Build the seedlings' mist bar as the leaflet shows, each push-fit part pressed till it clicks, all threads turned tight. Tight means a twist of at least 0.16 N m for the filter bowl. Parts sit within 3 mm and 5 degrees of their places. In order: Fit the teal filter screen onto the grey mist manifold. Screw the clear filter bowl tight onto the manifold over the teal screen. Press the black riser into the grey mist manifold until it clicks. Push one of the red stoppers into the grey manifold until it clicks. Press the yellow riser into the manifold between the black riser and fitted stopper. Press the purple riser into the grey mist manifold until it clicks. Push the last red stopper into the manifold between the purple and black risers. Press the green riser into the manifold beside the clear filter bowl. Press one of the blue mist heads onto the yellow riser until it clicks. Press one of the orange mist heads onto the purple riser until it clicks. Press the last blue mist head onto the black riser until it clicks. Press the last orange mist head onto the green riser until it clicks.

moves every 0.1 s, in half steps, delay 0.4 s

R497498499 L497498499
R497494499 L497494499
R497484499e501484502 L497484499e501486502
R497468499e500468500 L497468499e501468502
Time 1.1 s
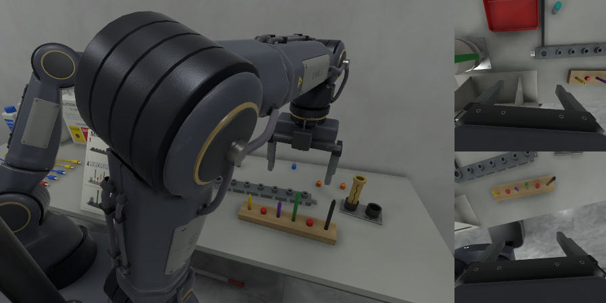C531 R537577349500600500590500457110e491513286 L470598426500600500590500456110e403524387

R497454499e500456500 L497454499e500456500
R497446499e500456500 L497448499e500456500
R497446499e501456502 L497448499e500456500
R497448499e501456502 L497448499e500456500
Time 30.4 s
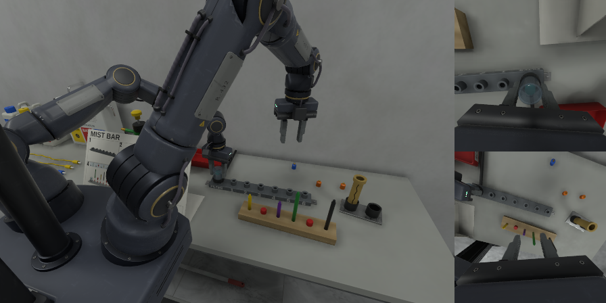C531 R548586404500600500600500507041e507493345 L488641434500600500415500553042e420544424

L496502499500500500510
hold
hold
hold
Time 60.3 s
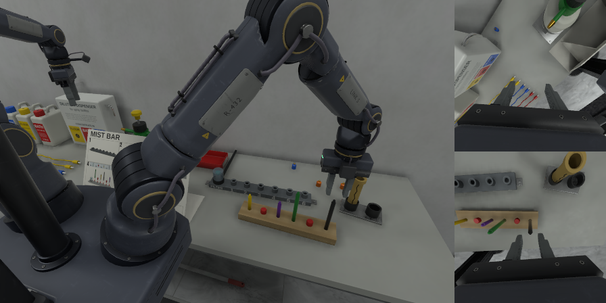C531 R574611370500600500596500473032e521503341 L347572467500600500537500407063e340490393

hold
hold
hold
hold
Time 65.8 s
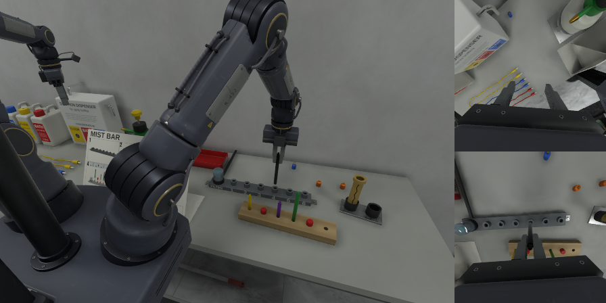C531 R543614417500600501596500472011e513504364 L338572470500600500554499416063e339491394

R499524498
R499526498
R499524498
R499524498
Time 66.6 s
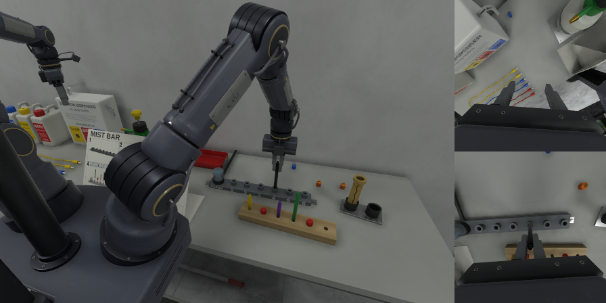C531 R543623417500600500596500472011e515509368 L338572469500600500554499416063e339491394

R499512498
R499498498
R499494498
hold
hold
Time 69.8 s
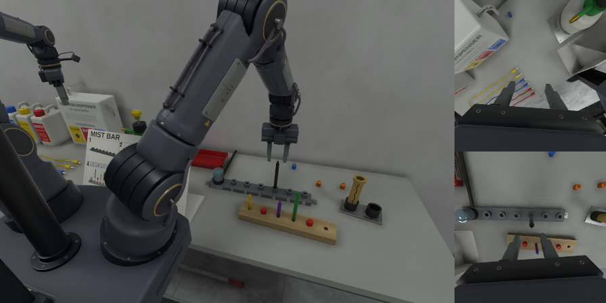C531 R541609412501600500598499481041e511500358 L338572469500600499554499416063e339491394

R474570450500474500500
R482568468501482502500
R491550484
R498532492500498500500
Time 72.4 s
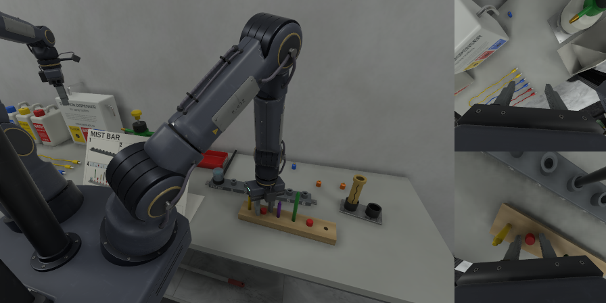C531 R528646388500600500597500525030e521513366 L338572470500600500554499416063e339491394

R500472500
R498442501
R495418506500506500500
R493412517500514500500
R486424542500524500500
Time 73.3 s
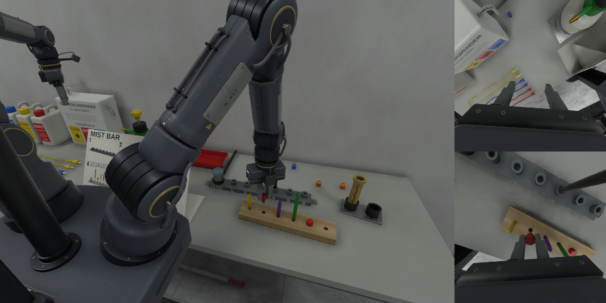C531 R528631390500600500598500520019e515502357 L338572469500600500554499416063e339491394

R469510596502536499500
R474526577503528501500
R481540554503518501500
R491540526500510500500
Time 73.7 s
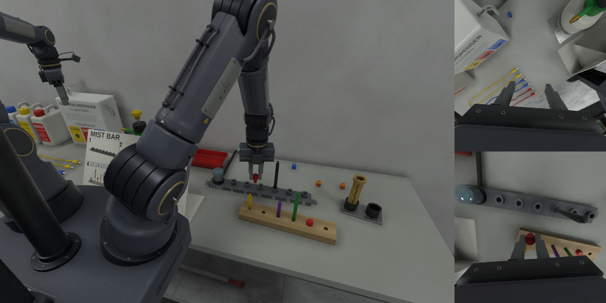C531 R521624409500600500600500492019e508501364 L338572470500600499554499416063e339491394

R497530509
R500518500
R501510497
hold
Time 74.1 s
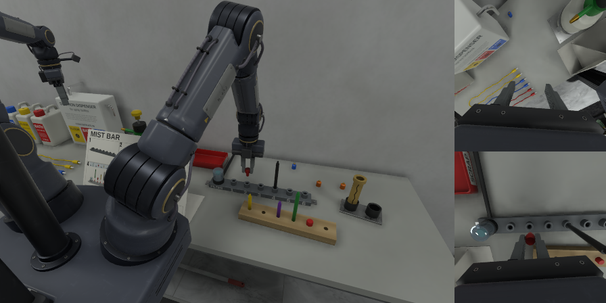C531 R517630424500600500596500474019e505508378 L338572470500600500554499416063e339491394

hold
hold
R501508496
R501518496503500501500
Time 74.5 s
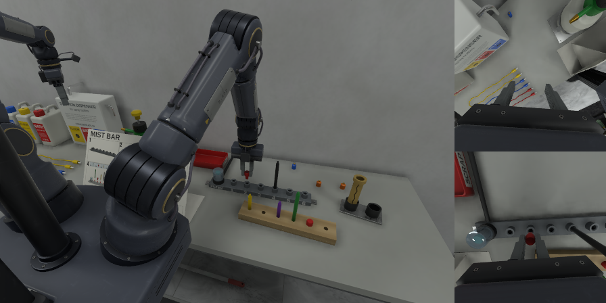C531 R516634425500600500596500473019e505511381 L338572469500600500554499416063e339491394

R501522496
R499522496
R499522498
R501524497
R501524497
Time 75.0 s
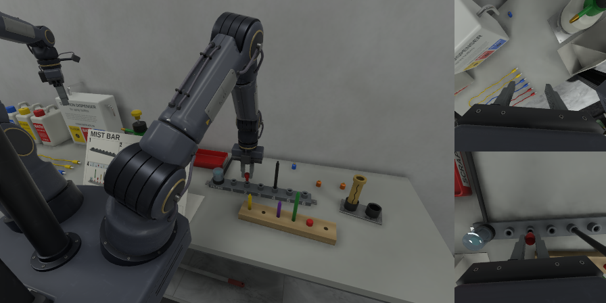C531 R517637425500600501596500473019e506512382 L338572470500600499554499416063e339491394

R501524497
R499524498
R499530498
hold
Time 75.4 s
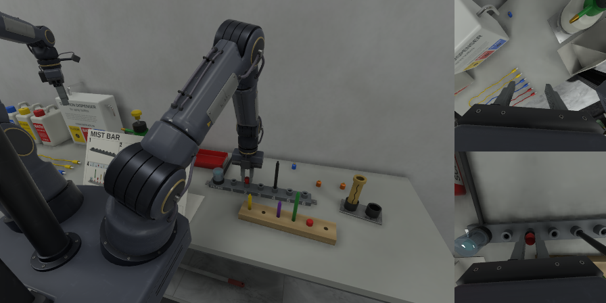C531 R517642424499600501596501473019e507515384 L338572470500600499554499416063e339491394

R501528497
hold
hold
R499510498
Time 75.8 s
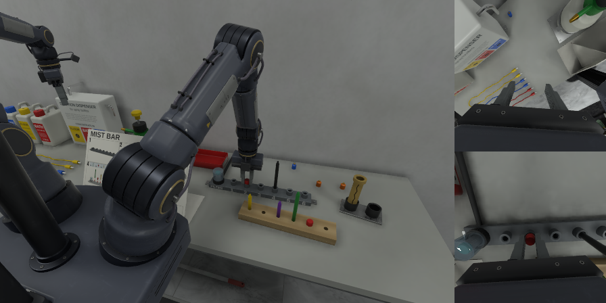C531 R517644425500600501596500473020e507517386 L337572469500600500554499416063e339491394

R499496498
R499494498
R499492498
hold
hold
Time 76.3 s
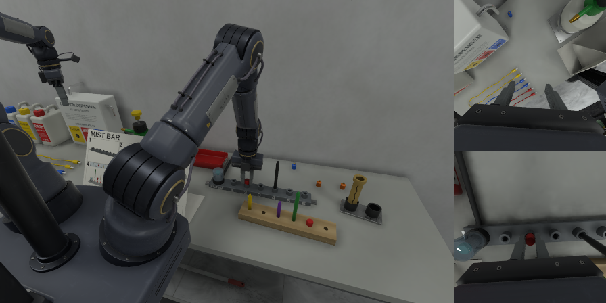C531 R517644425500600501596500473020e507517386 L337572469500600500554499416063e339491395

R499496498500500500522
R499498498
hold
hold
hold
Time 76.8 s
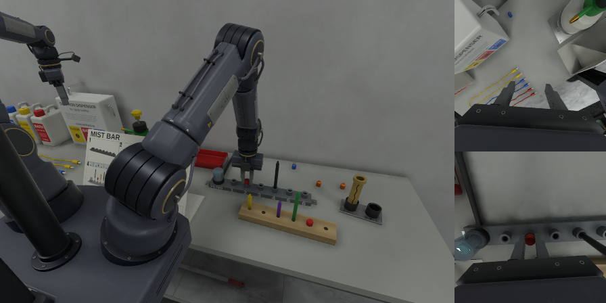C531 R517644425500600501596500473020e507517386 L338572470500600499554499416063e339491394

hold
hold
hold
hold
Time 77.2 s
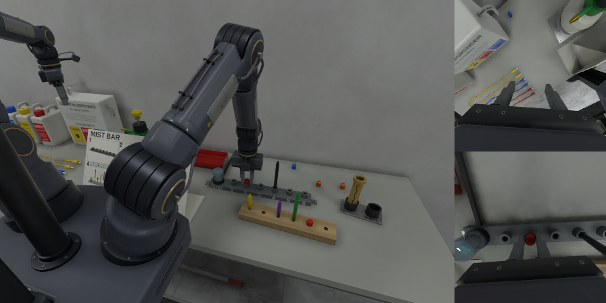C531 R517643425500600501596500473031e507517386 L338572470500600500554499416063e339491394

R499482498
R501462496
R500436481e500454458
R501422462500500500491
R500428433
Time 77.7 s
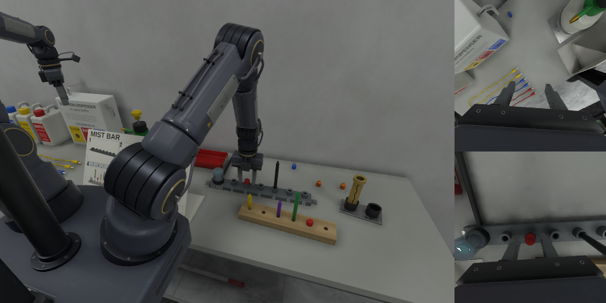C531 R517643425500600500596500473042e507517386 L338572470500600499554499416063e339491394

R498440413500500500500
R500448399
R501454401
R498480415
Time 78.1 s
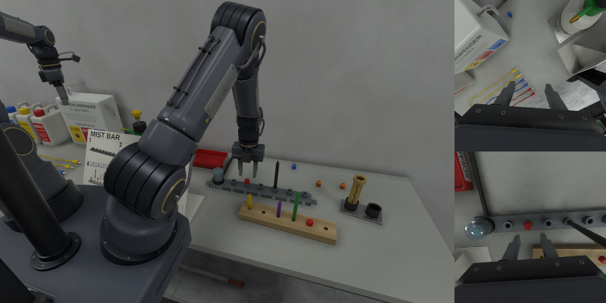C531 R517630419500600501596500473042e506508377 L338572469500600499554499416063e339491394

R499508435
R499524463
R500524485
R501518496
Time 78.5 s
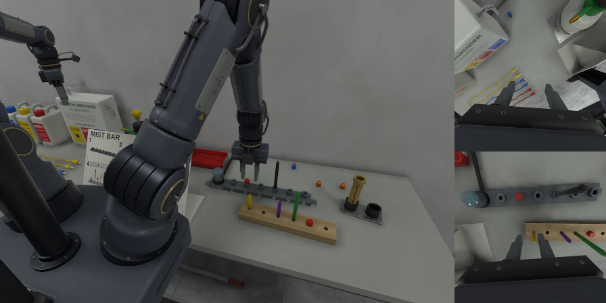C531 R516619400500600501596500473033e504496360 L338572469500600499554499416063e339491394

R501510497
hold
hold
hold
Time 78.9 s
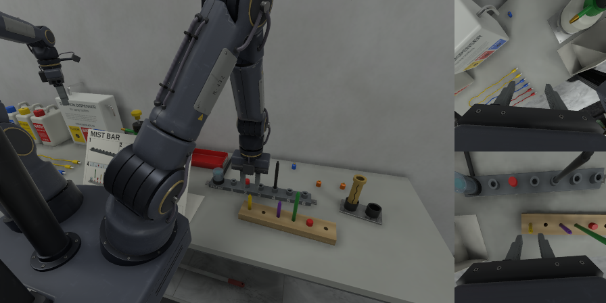C531 R516623393500600501596500473033e505495358 L338572470500600499554499416063e339491395

R499516498
R499532498498500501500
R499544498
R500542500
R499534498
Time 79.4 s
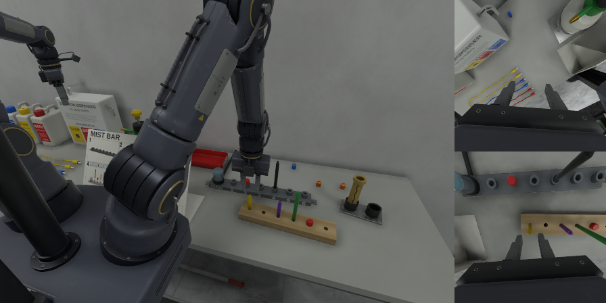C531 R516625393500600500596500473033e506496359 L338572470500600500554499416063e339491394

R499520498
R499508498
hold
R501500497
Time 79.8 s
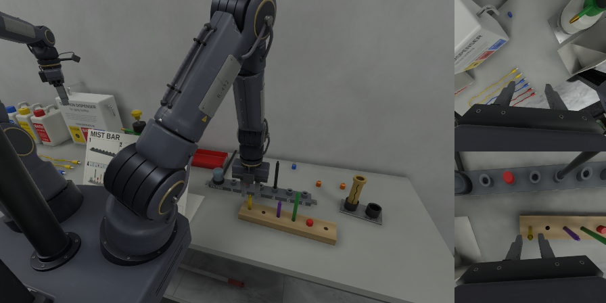C531 R516633393500600499596500473033e508501366 L338572470500600499554499416063e339491395

R499500498500500500468
R499500498
hold
hold
hold
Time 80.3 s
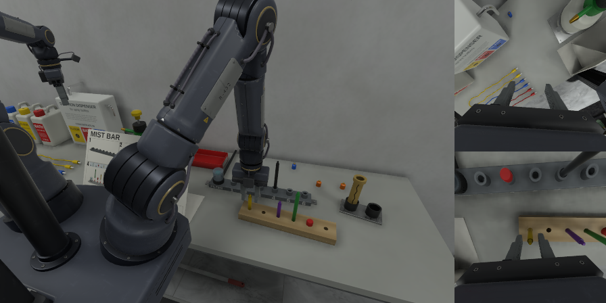C531 R516636393500600500596500473033e509503368 L338572470500600500554499416063e339491394

hold
hold
hold
R499472498
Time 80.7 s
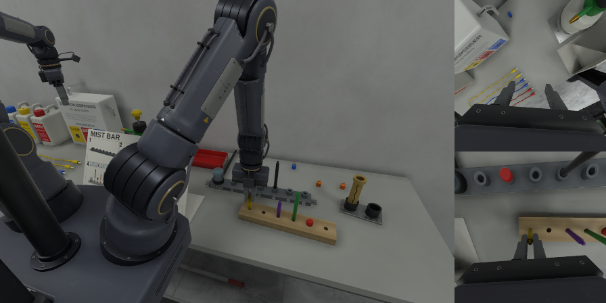C531 R516636393500600500596500473011e509503368 L338572470500600500554499416063e339491394

R500444500
R507426515502504499500
R516428533500508500500
R529442560500512500500
R537464579500514500500
R543476589500516500500
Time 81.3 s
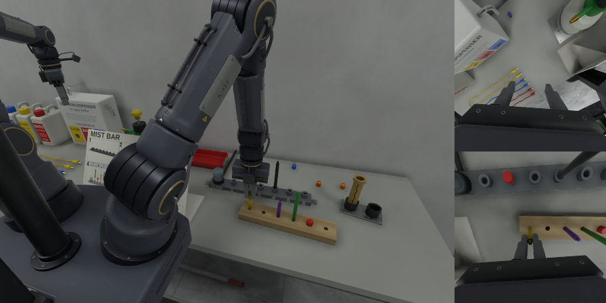C531 R516630393500600500596500473010e507500364 L338572470500600499554499416063e339491394

R542484587502516499500
R534506569502512499500
R524526549502508499500
R512534524
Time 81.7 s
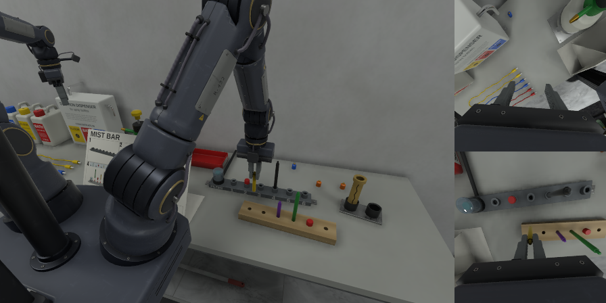C531 R522618404500600500594500465010e505497361 L338572469500600500554499416063e339491395

R505526509
R502516499
R501508497
hold
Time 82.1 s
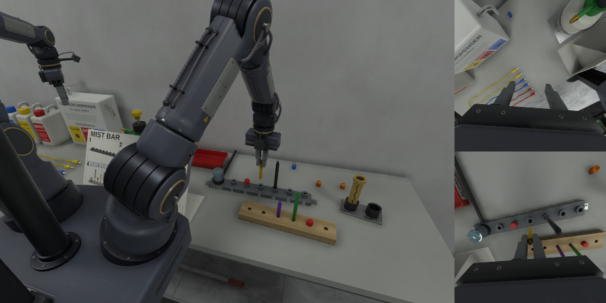C531 R529619419500600500590500457010e508504370 L338572470500600500554499416063e339491394

hold
hold
R499508496
R498518494498502501500
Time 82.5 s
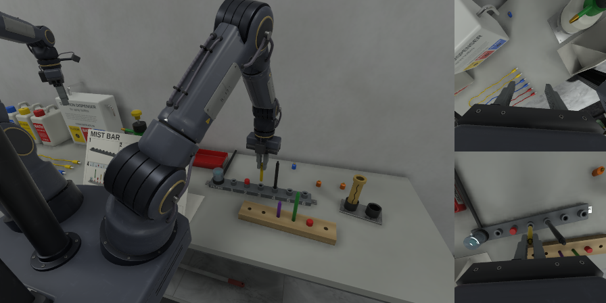C531 R530624421500600500590500457010e509506373 L338572469500600500554499416063e339491394

R498524494
R499522498500500500500
R499522498
R499524498
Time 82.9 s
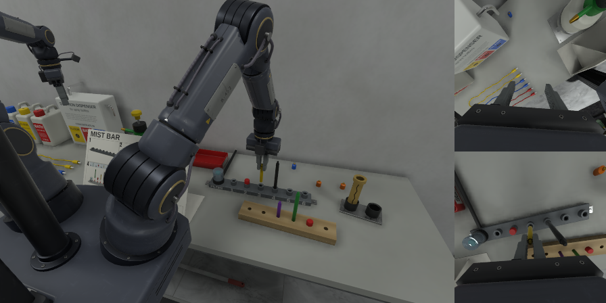C531 R530625421500600500590500457010e509507373 L338572470500600500554499416063e339491394

R499524498
R499524498
R499524498
R499528498
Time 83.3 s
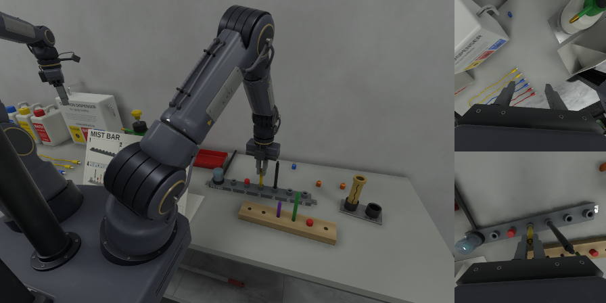C531 R529630420500600500590500456011e510509376 L338572470500600499554499416063e339491394

R499530496
R499528496
hold
hold
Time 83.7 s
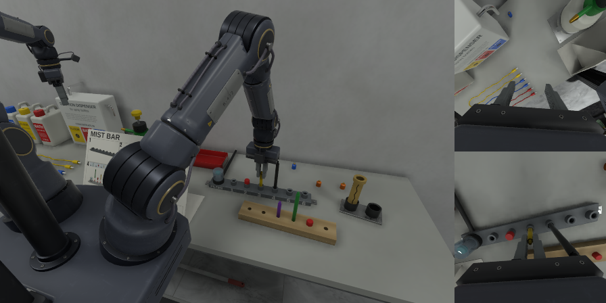C531 R530633420500600500590500456011e511512377 L337572469500600500554499416063e339490394

R499508496
R499496496
R499494498
hold
hold
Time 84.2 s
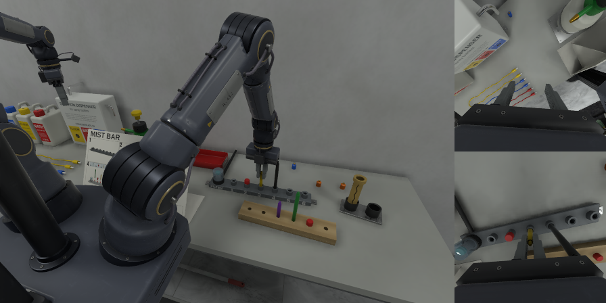C531 R530634421500600500590500456011e511512378 L337572469500600500554499416063e339491395

hold
R499496498500500500521
R499498498
hold
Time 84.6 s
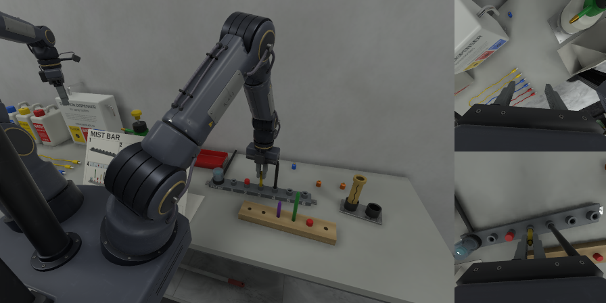C531 R530634421500600500590500456011e511512377 L338572470500600499554499416063e339491394

hold
hold
hold
hold
hold
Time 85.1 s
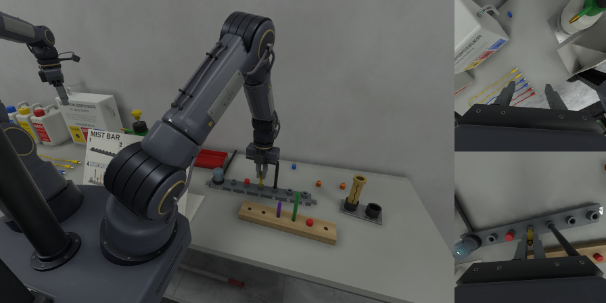C531 R530634421500600500590500456011e511512378 L338572469500600500554499416063e339491394

hold
R499474498
R501446496500502500500
R504430480500510500500
R509432462500518500500
R516452438500526500500
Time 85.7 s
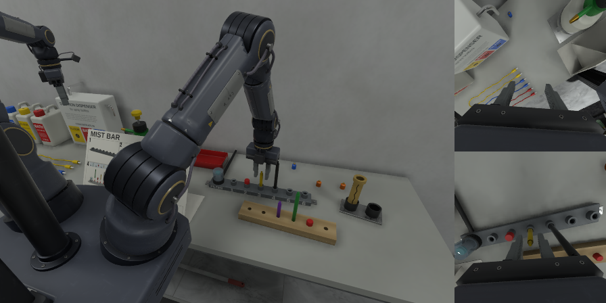C531 R530634421500600500590500456032e511512378 L338572470500600499554499416063e339491394

R521474420500532500500
R524488411498534501500
R524490409500536500500
R524492409500536500500
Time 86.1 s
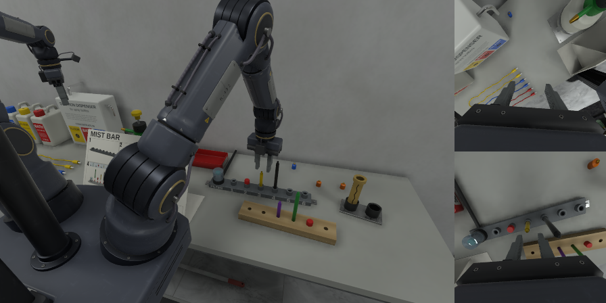C531 R531621417500600500587500450032e508504370 L338572470500600499554499416063e339491394

R521496414500534500500
R519516427498526501500
R514534450500518500500
R506538473500510500500
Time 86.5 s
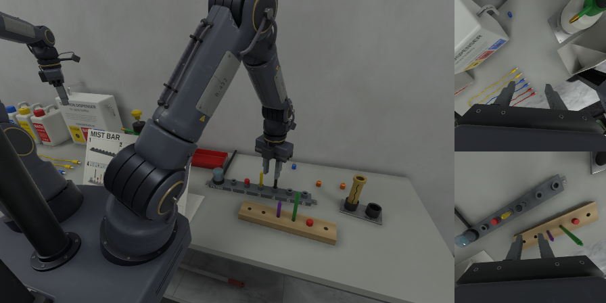C531 R535617400500600500572500431032e507497359 L338572470500600499554499416063e339491394

R501528489
R499516496
R499508498500500500500
hold
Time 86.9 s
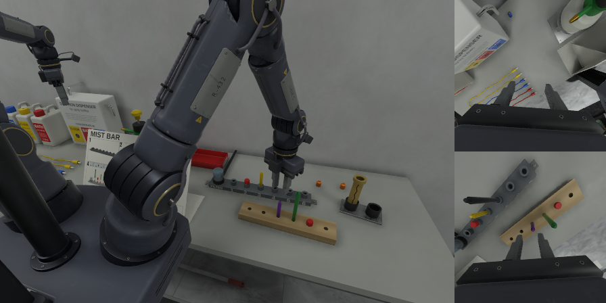C531 R539620385500600500557500418032e509496354 L338572469500600500554499416063e339491395

hold
hold
R500516500
R500534500
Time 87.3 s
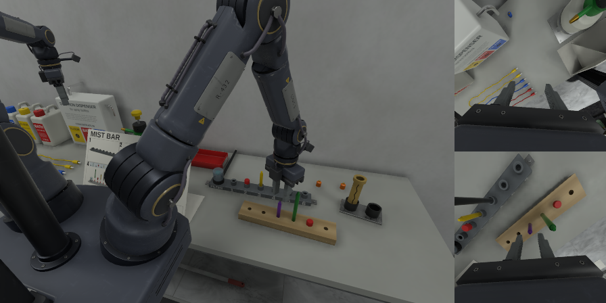C531 R540625384500600500556500417032e511499356 L338572470500600499554499416063e339491395

R499546498
R499544498
R499532498
R499520498
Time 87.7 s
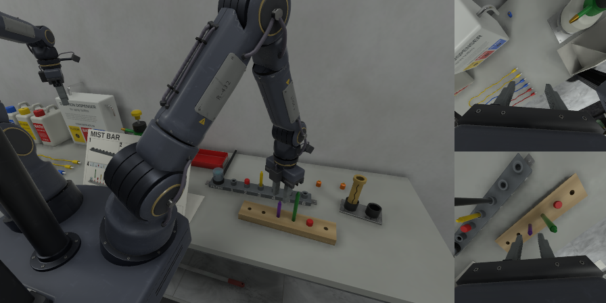C531 R540626384500600500556500417032e511499356 L338572469500600500554499416063e339491394

hold
hold
hold
R500498500500500500468
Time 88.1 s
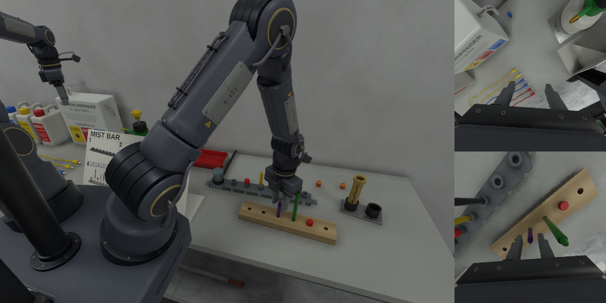C531 R540635384500600500556500417032e516505361 L338572470500600499554499416063e339491394

hold
R499500498
hold
hold
hold
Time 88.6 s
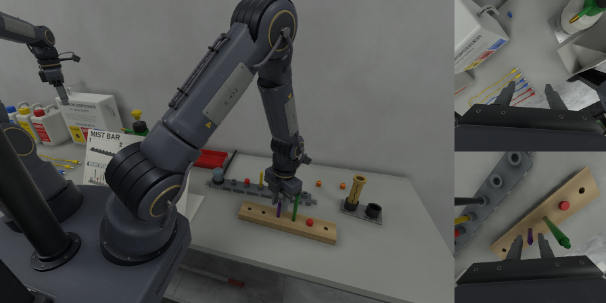C531 R540636384500600500556500417032e516506362 L338572469500600500554499416063e339491394

hold
hold
hold
hold
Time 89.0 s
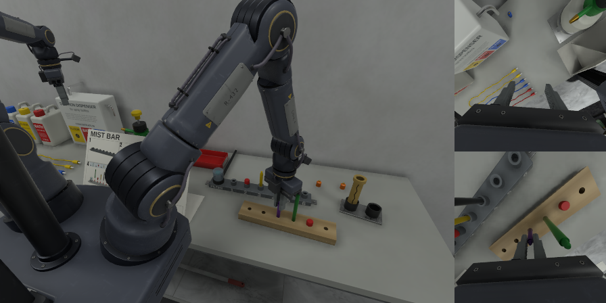C531 R540636384500600500556500417011e516506362 L338572470500600500554499416063e339491394

R499472498
R503444501
R511428509500502500500
R525430519500506500500
R545448536500510500500
R562466552500510500500
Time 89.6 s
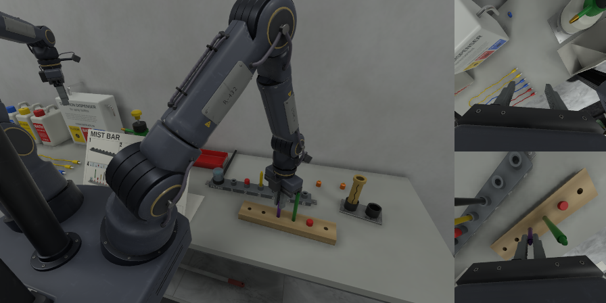C531 R540632384500600500556500417011e515505361 L338572470500600499554499416063e339491394

R570480558500510500500
R573482559502512499500
R573484559502512499500
R570490558500512500500
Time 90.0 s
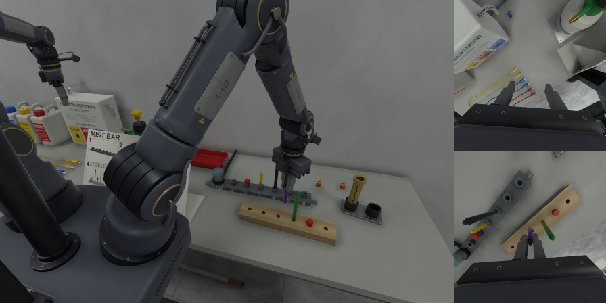C531 R547620390500600500552500414011e511499357 L338572469500600500554499416063e339491395

R555512543500510500500
R537532530
R519536513
R506524505
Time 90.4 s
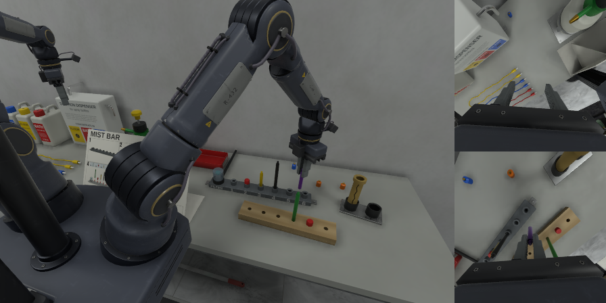C531 R562616402500600500545500410011e515506363 L338572470500600500554499416063e339491394

R500514500502502499500
R499506498
hold
R497500499
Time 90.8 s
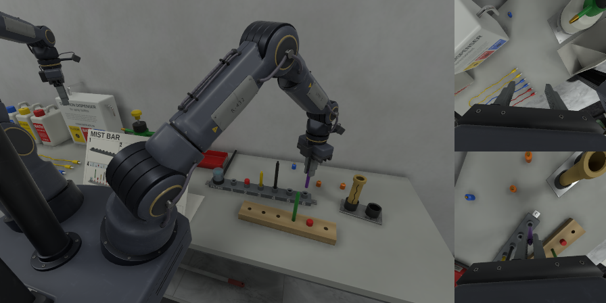C531 R569622408499600500541500409011e520515370 L338572470500600500554499416063e339491394

hold
hold
R499508496499500498500
R499518496
